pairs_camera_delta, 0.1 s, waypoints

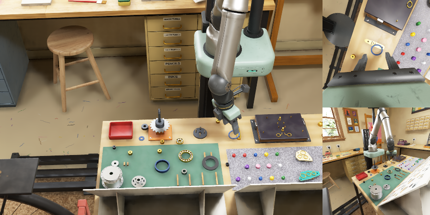R 258 69 1626, 28 66 69, 47 53 -70, 54. Base. Camera 1266, -3 -70 -71

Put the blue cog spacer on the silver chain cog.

position x=+5 y=+6 z=+7 rotation rx=+0.6 ry=+1.7 rz=+1.1
